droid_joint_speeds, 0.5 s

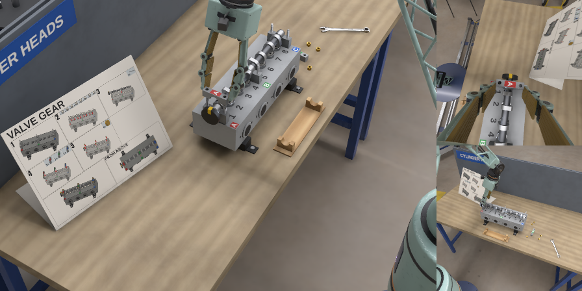R joints 11 29 106 24 51 -117, 736 -28 224, 0 32 -95, 100 0 0, 73. Torso joints 120. Camera 59 1106 1438, 35 -58 -74, -86 -51 0

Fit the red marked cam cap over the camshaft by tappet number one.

[0.00, 0.01, 0.01, 0.01, -0.02, -0.02, 0.63, 0.000]
